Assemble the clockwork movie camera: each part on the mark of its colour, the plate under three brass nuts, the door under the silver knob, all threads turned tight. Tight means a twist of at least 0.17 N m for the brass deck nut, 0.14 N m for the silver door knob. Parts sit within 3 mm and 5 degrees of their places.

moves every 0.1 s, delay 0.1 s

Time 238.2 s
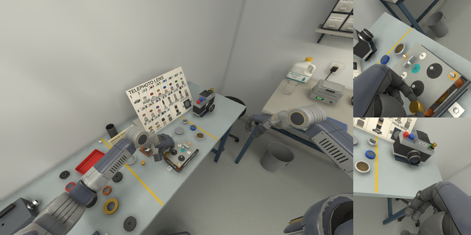C545 R584627352500600500473500596021t514529624i523564625m507565625r490540566l479539560e619583254 L486657344500600500418500442008t516470624i515439625m507456571r490459565l478460557e415621272

Li502509498
Lt497491498i503509497
L499500499t496490498i504509497
Lt495489498i505510497
Lt496488499i505510498
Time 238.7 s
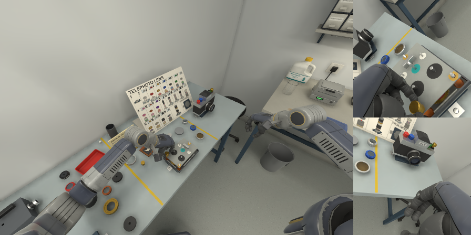C545 R584627352500600500473500596021t514529624i523564625m507565625r490540566l479539560e619583254 L486657344500600500419500442008t512470625i519440625m507456571r490459565l478460557e415621272

Lt497487499i504511498
Lt498487499i501511498
hold
Lt496498499i503500500
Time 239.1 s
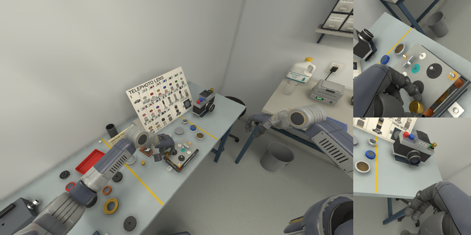C545 R584627352500600500473500596021t514529624i523564625m507565625r490540566l479539560e619584254 L486657344500600500419500442002t505466626i526444626m507456571r490459565l478460557e415621272

Lt495501499i505497500
Lt497502499i504496499
Lt502505500i498494500
Lt510507500i491493500
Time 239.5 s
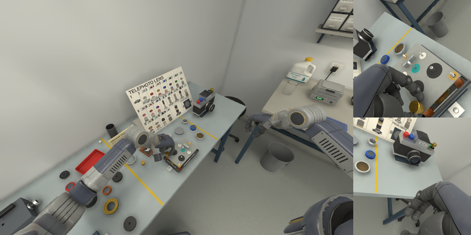C545 R584628352500600500473500596021t514529624i523564625m507565625r490540566l479539560e619583254 L486657344500600500419500442004t500467625i530441625m507456571r490459565l478460557e415621272

Lt514507500i486494500
Lt513503500i489497500
Lt507498499i494503499
Lt502492499i499508499
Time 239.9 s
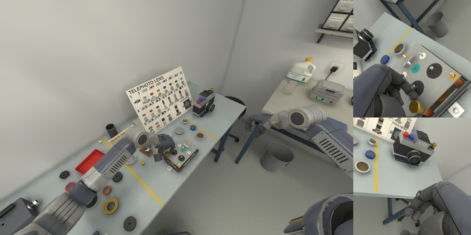C545 R584627352500600500473500596021t514529624i523564625m507565625r490540566l479539560e619583254 L486657344500600500418500442014t515474625i516434626m507456571r490459565l478460557e415621272

Lt500489498i501511498
Lt498490498i501510498
Li502509498
Lt497491498
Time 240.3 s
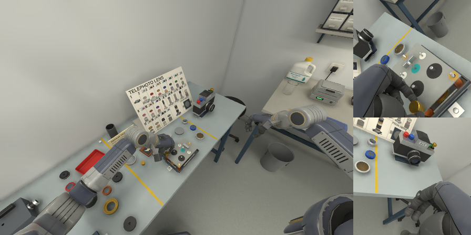C545 R584627352500600500473500596021t514529624i523564625m507565625r490540566l479539560e619583254 L486657344500600500418500442008t516470625i515439625m507456571r490459565l478460557e415621272

Lt496490498i504509497
Lt496489498i505510497
Lt495488498i505510497
Lt496487498i503511497
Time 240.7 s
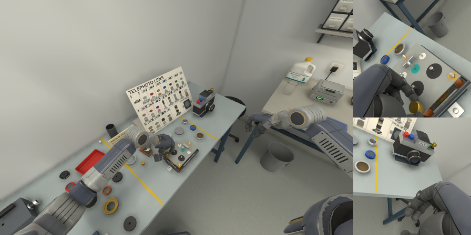C545 R584627352500600500473500596021t514529624i523564625m507565625r490540566l479539560e619584254 L486657344500600500419500442007t512469625i521440625m507456571r490459565l478460557e415621272

Lt497487498i502511497
Lt499487498
Lt496497499i503502500
Lt495499499i504498500
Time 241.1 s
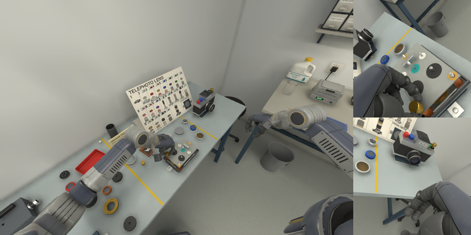C545 R584627352500600500473500596021t514529624i523564625m507565625r490540566l479539560e619584254 L486657344500600500419499442002t505466625i526444625m507456571r490459565l478460557e415621272

Lt495501500i504497500
Lt499504500i500495500
Lt507507500i494493500
Lt514507500i488493500
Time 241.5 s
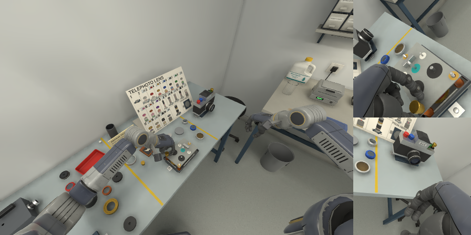C545 R584627352500600500473500596021t514529624i523564625m507565625r490540566l479539560e619583254 L486657344500600500419500442006t501468625i529440625m507456571r490459565l478460557e415621272

Lt514505500i487495500
Lt509500500i492501500
Lt504494499i497507499
Lt502489498i501511498
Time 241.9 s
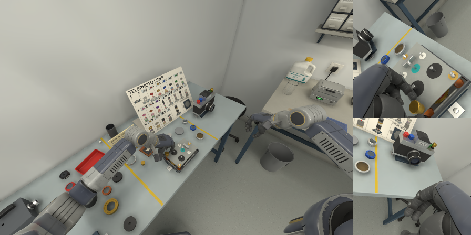C545 R584627352500600500473500596021t514529624i523564625m507565625r490540566l479539560e619583254 L486657344500600500418500442013t516473625i515435625m507456571r490459565l478460557e415621272

Lt499490498i502511498
Lt498491498
Lt497491498
Lt497490498i503509497
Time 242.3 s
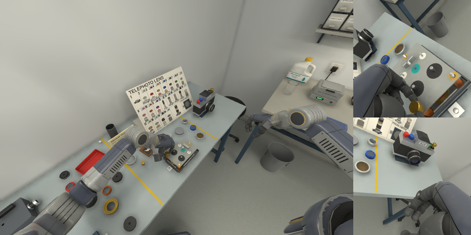C545 R584627352500600500473500596021t514529624i523564625m507565625r490540566l479539560e619583254 L486657344500600500418500442008t515470625i516439626m507456571r490459565l478460557e415621272

Lt496490498i504510497
Lt496489498i505510497
Lt496488498i504510497
Lt497487498i503511497
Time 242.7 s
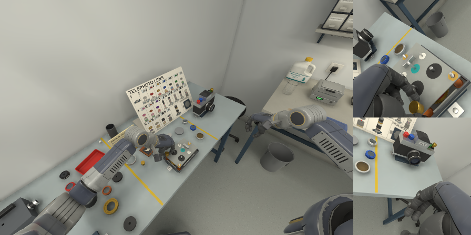C545 R584627352500600500473500596021t514529624i523564625m507565625r490540566l479539560e619584254 L486657344500600500419500442006t511469625i522441625m507456571r490459565l478460557e415621272

Lt498487498
Lt495496499i502502500
Lt495498499i503499500
Lt495500500i505498501
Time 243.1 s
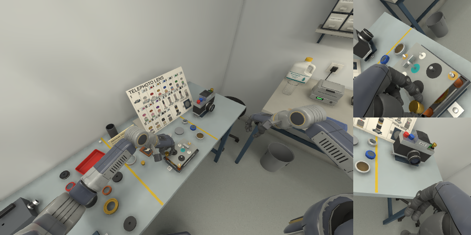C545 R584627352500600500473500596021t514529624i523564625m507565625r490540566l479539560e619584254 L486657344500600500419500442002t504466625i527443625m507456571r490459565l478460557e415621272

Lt498502500i502497500
Lt504506500i497494500
Lt511507500i489493500
Lt514507500i486494500
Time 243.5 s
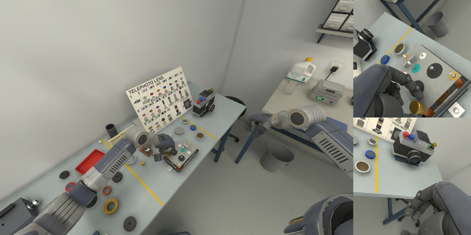C545 R584627352500600500473500596021t514529624i523564625m507565625r490540566l479539560e619583254 L486657344500600500419500442009t505471625i525437626m507456571r490459565l478460557e415621272

Lt512502500i490498500
Lt506497499i495504499
Lt502491499i500509499
Lt500489498i501511498
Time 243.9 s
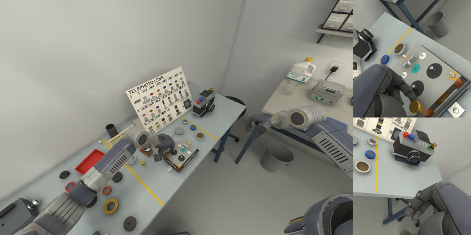C545 R584627352500600500473500596021t514529624i523564625m507565625r490540566l479539560e619583254 L486657344500600500418500442009t516471624i515438625m507456571r490459565l478460557e415621272

Lt498491498i502510498
Lt498491498
Lt497491498i503509497
Lt496490498i504509497
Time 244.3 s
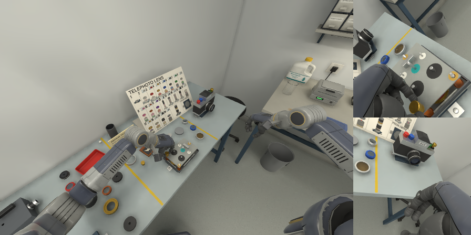C545 R584627352500600500473500596021t514529624i523564625m507565625r490540566l479539560e619583254 L486657344500600500418500442008t515470625i516439626m507456571r490459565l478460557e415621272

Lt495489498i504510497
Lt495488498i504510497
Lt496487498i503511497
Lt498487498i502511497
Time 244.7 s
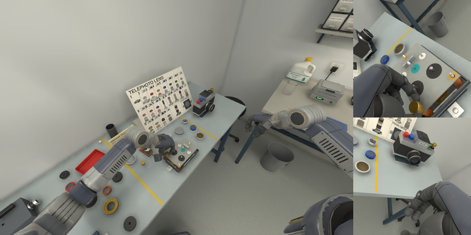C545 R584627352500600500473500596021t514529624i523564625m507565625r490540566l479539560e619584254 L486657344500600500419500442006t509469625i522441625m507456571r490459565l478460557e415621272

hold
Lt501491499i500506499
Lt498496500i502502500
Lt494500499i504498500
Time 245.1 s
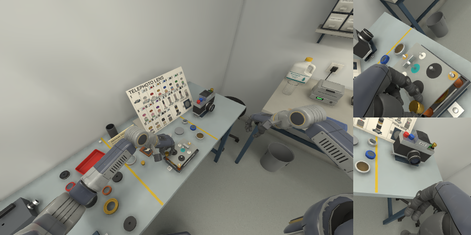C545 R584627352500600500473500596021t514529624i523564625m507565625r490540566l479539560e619584254 L486657344500600500419500442002t505467626i527444626m507456571r490459565l478460557e415621272

Lt495501499i503497500
Lt501505499i499494500
Lt508507500i492492500
Lt513507500i488493500
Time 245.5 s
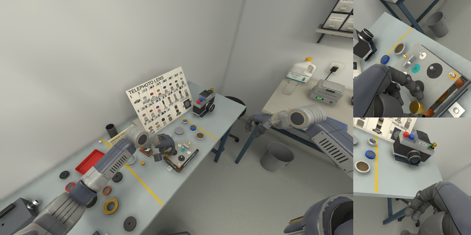C545 R584627352500600500473500596021t514529624i523564625m507565625r490540566l479539560e619583254 L486657344500600500419500442008t504470625i526438626m507456571r490459565l478460557e415621272

Lt499500500i501500500
Lt499499500i502501500m500500501l500500501
Lt504500500i497499500m500501503r500501501
Lt509502500i491496500l500500501
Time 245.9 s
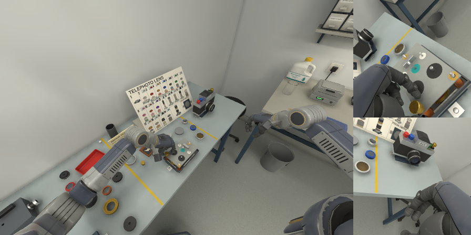C545 R584627352500600500473500596021t514529624i523564625m507565625r490540566l479539560e619583254 L486657344500600500418500442011t508471625i523436626m507456572r491459565l478460558e415621272

Lt507495500i492498500l501501502
Lt503492500i496504500
hold
Lt500499499i500506500
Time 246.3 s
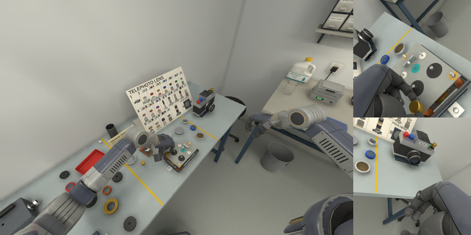C545 R584627352500600500473500596021t514529624i523564625m507565625r490540566l479539560e619584254 L486657344499600500419499442008t514470626i515436626m507457574r491460566l479461560e415621272

Lt501494498i501503499
Lt501490497i501507498m499500499r500499499l500500499
Lt501487497i501508497m500500497r500500497l500500497
hold
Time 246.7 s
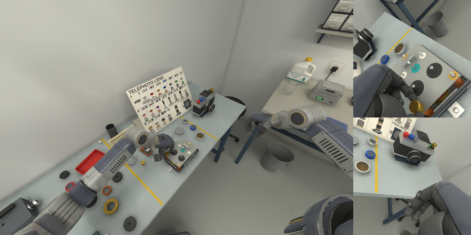C545 R584627352500600500473500596021t514529624i523564625m507565625r490540566l479539560e619583254 L486657344499600500418499442007t514469625i515438625m506456573r491460565l479461559e415621272

Li501507498m500500497r500500497l501500497
Lm500500497r500500497l501499497
Lm500500497
Lm500500497r499500497l500500498
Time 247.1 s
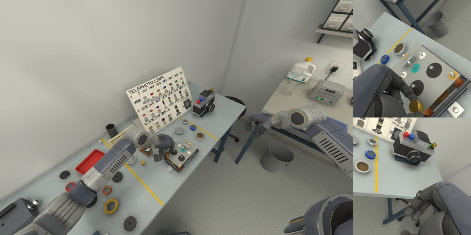C545 R584627352500600500473500596021t514529624i523564625m507565625r490540566l479539560e619583254 L486657344500600500418500442007t514469625i515438625m507456569r491460561l479460555e415621272

Lm500500497r499499498l500500498
hold
Lt502488497m500499498r500499499l500499499
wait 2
Lm500500499r500499499l500499499
hold
